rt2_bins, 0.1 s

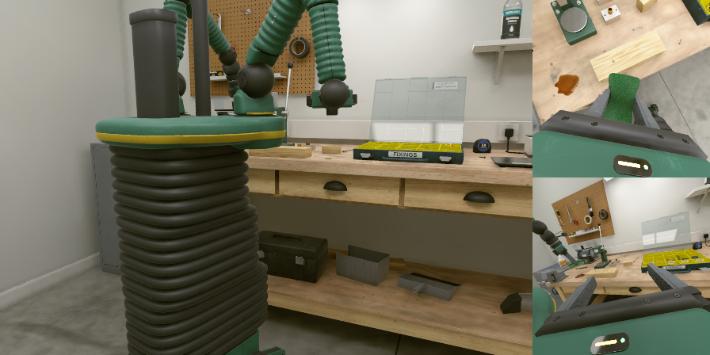R 252 -340 891, 85 52 -7, 52 -85 2, 110. L 459 181 842, 38 -7 -92, -41 -91 -10, 48. Base. Camera -861 -967 879, 77 61 -17, 62 -78 -1

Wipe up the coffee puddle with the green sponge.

0 128 128 128 128 128 128 0 133 139 122 128 128 131 149 128 128 128
